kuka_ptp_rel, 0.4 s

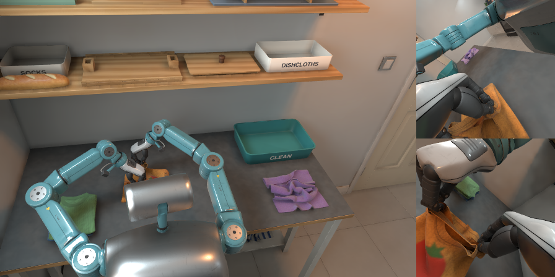R joints 124 4 -86 49 118 -71 -36, 658 51 902, 0 0 -100, 15 99 0, 0, tips 15 41 124, 22 50 125, 6 50 125. L joints 123 38 -81 98 122 -74 -36, 521 74 902, 0 0 -100, 14 99 0, 0, tips 14 -40 125, 21 -50 126, 2 -48 125. Torso joints 78. Base. Camera -419 47 1950, 74 -22 -64, -23 -97 7

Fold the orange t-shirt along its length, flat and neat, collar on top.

R: PTP_REL {A1 -1.86, A2 -2.77, A3 -2.82, A4 -1.94, A5 0.83, A6 3.41, A7 -1.04}
L: PTP_REL {A1 -3.42, A2 3.34, A3 -0.60, A4 2.02, A5 -1.72, A6 1.18, A7 -2.81}
